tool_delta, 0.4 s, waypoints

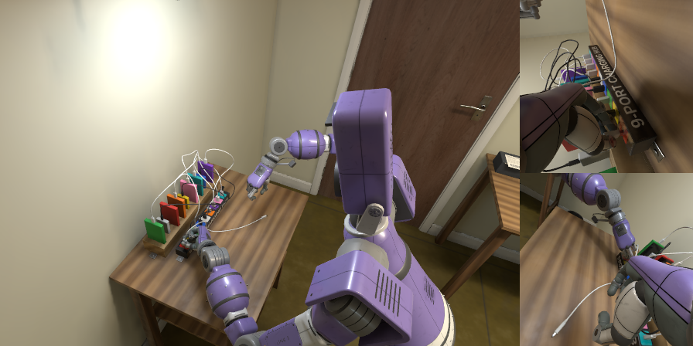R 66 929 903, -2 100 -2, -68 -3 -73, 16, tips 17 25 107, 17 69 108, 7 44 74, -10 40 66. L -189 988 716, -83 50 25, -29 -1 -96, 4, tips 15 -36 125, 25 -54 125, 6 -55 125, -10 -43 55. Base. Camera 1049, 5 66 75, 100 -8 0

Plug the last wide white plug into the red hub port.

R500500500500500500499t500500500i500500500m499500500r500501499 L499500499500505500496t502489497i498506498m499506497r500501501
